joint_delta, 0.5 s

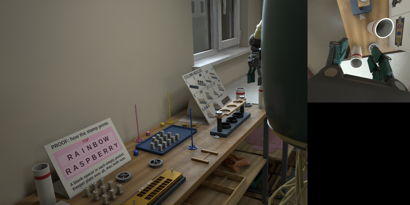R joints 7 119 113 96 131 36 94, 291 -914 179, 1 0 -100, 77 -64 1, 67. Torso joints 800. Camera 140 784 558, 42 -87 -27, -91 -41 -8

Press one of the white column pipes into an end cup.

R519485463432548529541501
